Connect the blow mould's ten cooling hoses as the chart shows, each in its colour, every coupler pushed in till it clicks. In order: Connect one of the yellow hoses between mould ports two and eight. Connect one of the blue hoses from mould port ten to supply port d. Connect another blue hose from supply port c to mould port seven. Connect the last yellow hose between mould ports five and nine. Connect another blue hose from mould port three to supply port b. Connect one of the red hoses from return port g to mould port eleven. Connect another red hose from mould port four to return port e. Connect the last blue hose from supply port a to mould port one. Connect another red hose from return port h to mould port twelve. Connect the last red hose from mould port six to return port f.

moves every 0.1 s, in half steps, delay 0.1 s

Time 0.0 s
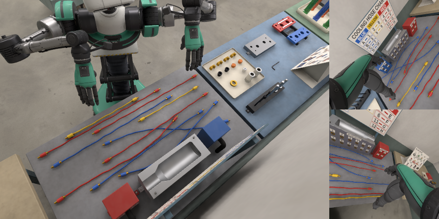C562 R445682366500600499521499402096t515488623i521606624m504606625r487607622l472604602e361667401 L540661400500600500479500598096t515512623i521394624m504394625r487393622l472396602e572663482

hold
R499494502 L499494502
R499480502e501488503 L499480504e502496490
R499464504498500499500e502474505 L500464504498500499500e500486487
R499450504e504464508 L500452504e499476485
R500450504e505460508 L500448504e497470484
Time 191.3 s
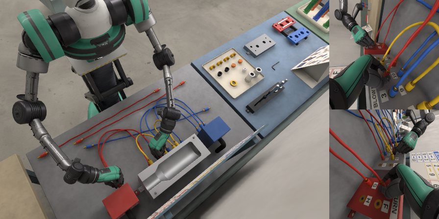C562 R474734278539578451579500562003t518534624i516560625m506545562r490543556l478542551e380696343 L519736311531578445587501550002t521465623i516439626m507455563r490457556l478458551e520700430

R500500504
L493502502
Rt503533484i507466482 Lt501468484i507534481
Rt502527488i505472487 Lt500473488i505528486
Rt501511497i502489497 Lt500489496i502511496
Rt500499500i500501500 Lt500499500i500499500
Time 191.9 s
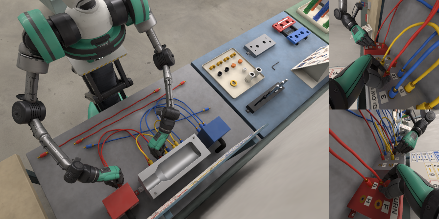C562 R474734278539578451579500561003t517534624i516560625m506545562r490543556l478542551e380696344 L519736311532578445586500551003t520466624i516440626m507455563r490457556l478458551e520701431

Rt500499500 Lt500501500i500498500
Rt500499500i500502500 Lt500501500i500498500
Rt500499500i499502500 Lt501500499i500497500
Rt500496500i499505500m500500501r500499501l500500501 Lt500503499i499495500m500500501r500501501l500500501
Rt499495500m500499505r500498503 Lt498505500i499494500m500502504r500502504l500502504
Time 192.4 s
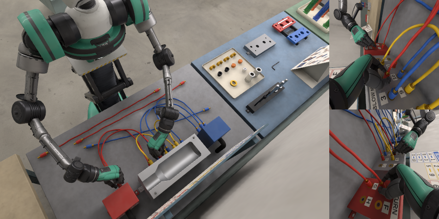C562 R474734279539578451579500561008t517531624i516563626m506545562r490543556l478542551e379696344 L518736312531578445586501550009t519470624i516438626m507455563r490457556l478458551e520701431

Rm500497506r500499503l501498505 Lt497505500m500503505r500501503l500501503
Rt498498500m500499507r500498506l500499503 Lt497502501i500498500m500500505r500502506l501502505
Rm500500504r500499505l501497504 Lt498500500m500500504r500500504l500500503
R496494505t499500500m500500503r500500504l501498503 L496494505r500500504l500500503
R489488513m500500502r500500502 L491488514t499499500m499500502r500500502l500500502
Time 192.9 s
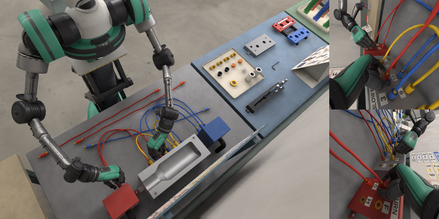C562 R474734279539578451579499561014t515526624i515567626m507543570r490540562l478540555e379696344 L517737312531578445586501550016t516475625i515432626m507456569r490459562l478460556e520701431

R480480525500502500500m500500502r500500502l500500502 L486478527i500501500m499500502r500500502
R472472535500504500500m500500502r500500502 L482470538500498500500m500500502r500500502
R471474538500512500500m500500502r500500502 L493474548501490498500m500500502r500500502l501500501
R473484539499522502500l500501501 L510482553500482500500m500500502r500501501
R475496538497530501500m500501501 L530492558500476500500m500500502r500501501
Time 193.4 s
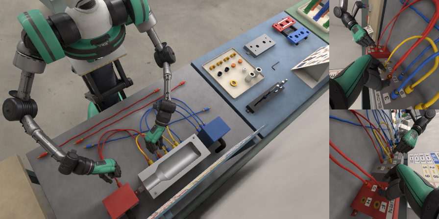C562 R469729285537578449582500558014t515526624i515567626m507542573r490541566l479538559e369695347 L515731319533578446585500553014t515474624i515432626m506457572r490459565l478460558e522704438

R476500536498536499500 L542496558500472500500m500499502l500501501
R476504536498538499500m499501501 L549498559501470498500
R476504536499538502500 L549498559501470498500
R477504534499540502500 L549500559501470498500
R477504532498540499500 L548500556501470498500
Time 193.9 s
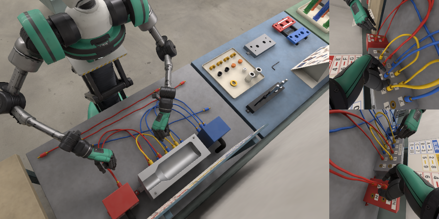C562 R461730294518577439595501530014t515526624i515567626m506543574r490540566l478539559e357694354 L526730335546577456569500572015t515474625i515432626m506456574r490460566l478461560e525708454

R477506532498540499500 L552500551501468498500
R478508530497540501500 L553500547501468498500
R479512528497540501500e515550557 L552500543501470498500
R477514528497542501500 L553500541501470498500
R477514528499542502500 L554498539499468497500e485510522
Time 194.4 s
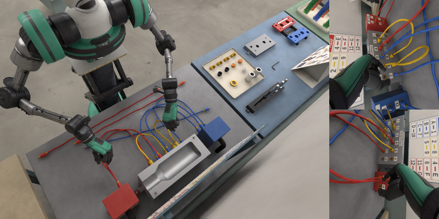C562 R454732302496577436600501495014t515526624i515567626m506543574r490540566l478539559e356703366 L539730349557577471547499588015t515474625i515433626m506456574r490460566l478461560e524709466

R479514528499540502500 L556500540501468498500e484510520
R478514530497540501500 L554500539501470498500
R478514530497540503500 L554498539501470498500
R479516528499540504500 L556500540501468498500
R479516528499540502500 L556500540501468498500
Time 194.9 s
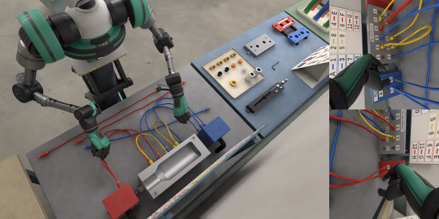C562 R447735309473576441591500459014t515526624i515567626m506543574r490540566l478539559e362713380 L554730360564576487521499598015t515474625i515433626m506456574r490460566l478461560e521711471

R479516528499540502500 L556500540501470498500
R479516528499540502500 L554498539499470497500
R480516527499540502500 L556500540501468498500
R480516527499540502500 L556500540501468498500
R478516526499538504500 L554506539501472498500
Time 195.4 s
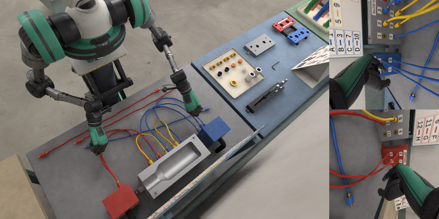C562 R440739317453575454571500429014t515526624i515567626m506543574r490540566l478539559e370719391 L568730372565575506492499600015t515474625i515433626m506456574r490460566l478461560e520712473

R478518526499534504500 L551514536499474497500
R481522523499528502500 L545530534501478498500
R484526520498522499500 L539546532501482498500
R485528518500518500500 L536556530501486498500
R483530517499516502500 L534560530500488500500
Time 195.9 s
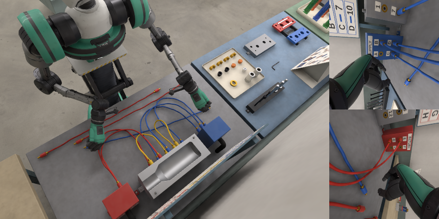C562 R435745324442575468548500412014t515526624i515567626m506543574r490540566l478539559e375721398 L581736382563575520471499596015t515474625i515433626m506456574r490460566l478461560e518712475

R483530517499514502500 L532562529500488500500
R486528516500514500500 L531558526499490497500
R490520511500510500500 L523546519499492497500
R493514508500506500500 L514530514500494500500
R496508505500504500500 L506514507
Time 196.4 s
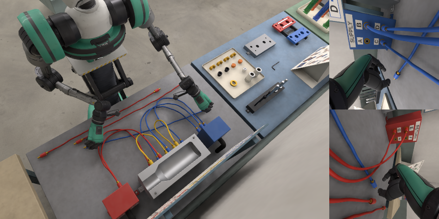C562 R430752328438574476536500407014t515526624i515567626m506543574r490540566l478539559e376721402 L589751389562574526461500592015t515474625i515433626m506456574r490460566l478461560e515714476

hold
L500500500
hold
L500500500
R503504499500502500500e498500489 L500508500
R504512500e499500480 L497516501
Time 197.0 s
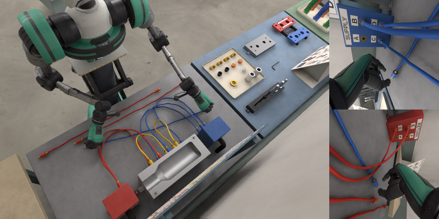C562 R430753329437574477535500406014t515526624i515567626m506543574r490540566l478539559e376721403 L590753390561574527460500592015t515474625i515433626m506456574r490460566l478461560e515714476

R504518500500504500500e499500480 L497524501500498500500
R503522499500504500500e502500484 L497528501
R501522498e502500490 L497526501
R500520500500502500500e501500496 L500522500
R500516500 L500516500
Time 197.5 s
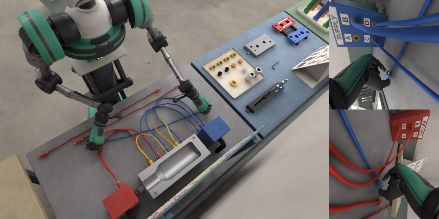C562 R431758328436574479532500405014t515526624i515567626m506543574r490540566l478539559e376721399 L589760391561574527459499591015t515474625i515433626m506456574r490460566l478461560e513715475

R500512500 L500510500498500499500
R500508500 L500508500
hold
hold
R500498500t500502500i500497500 L500500500t501497500i500504500
Rt500505500i500494500 L500498500t501495500i500507500
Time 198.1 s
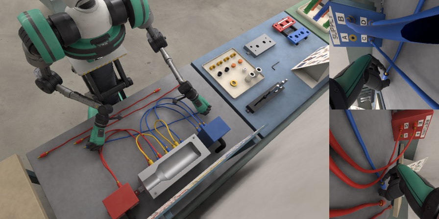C562 R431761328436574479532500405014t515526624i515567626m506543574r490540566l478539559e376721398 L589762391561574527459500591015t514474624i515433626m506456574r490460566l478461560e513715475

Lt501494500
Rt500504500i500493500 Lt501495500i501507500
Rt500504500i501493500 Lt500495500i501507500
Rt500502500i500498499 Lt501497499i501505498
Rt501506498i501493497m500500499r500500499 Lt501491497i502510496m500500498r500499498l501499498
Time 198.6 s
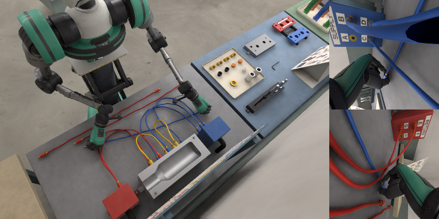C562 R431760328436574479532500405006t515531625i515561626m506543574r490540566l478539559e376721399 L589762391561574527459500591006t515469625i516439627m506456574r490460566l478461560e513715475

Rt501513496i502487495m500500497r500500497l501500497 Lt501485495i502515494m500500497r500500497
Rt502518493i503482493 Lt501486496i502512496m500500497l501500497
R499492502t502518494m500500497r500500497 L499492502i502513496m500500497r500500497l501500497
R499484504m500500497r500500497l501500498 L496482505t501491498i501508498m500500497r500500497
R497472508m500500497r500500497l501500498 L492468510m500500497r500500497l500500498
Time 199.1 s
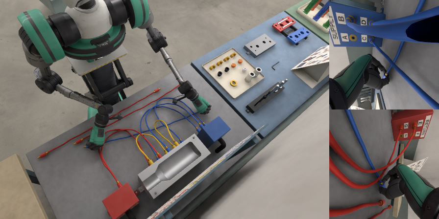C562 R431760329436574479532500405004t515532624i516559625m506544571r490540563l479539557e376721399 L589761391561574527459500591005t515468624i516441626m506456571r490460563l479461557e513715475

R493464512500498500500m500500497r500500497l500500498 L486456514m500500497r500500497l500500498
R489460513500492500500m500500497r500500497l500500498 L477454532500498500500m500500497l500500498
R487462512500488500500 L467456550502496501500i502510496m500500497r500499497l500499498
R483466513504484501500m500500497r500501497l500501498 L455464569506494502500t501489497i502512496m500500497l500499498
R480472514509480505500 L449472581509492505500t501487496i502513495m500500497
